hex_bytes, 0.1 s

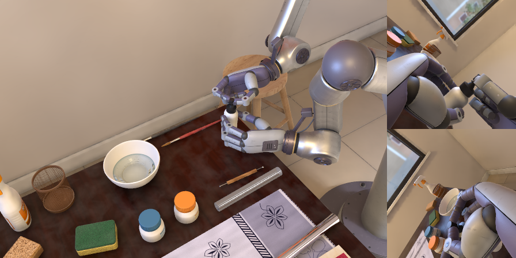R 40 737 799, -34 15 -93, -91 20 36, 0, tips 16 40 114, 24 60 113, 5 32 78, -11 27 70. L 45 790 809, -61 3 79, 79 10 60, 30, tips 17 -28 136, 25 -75 137, 6 -74 138, -14 -72 133. Camera 901, -5 71 70, 100 7 0

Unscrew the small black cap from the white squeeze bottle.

800800801800800800FFF7FE80E7F48008008008008008008008008008008007FF800800800DA5800800800800800800800800800800800800
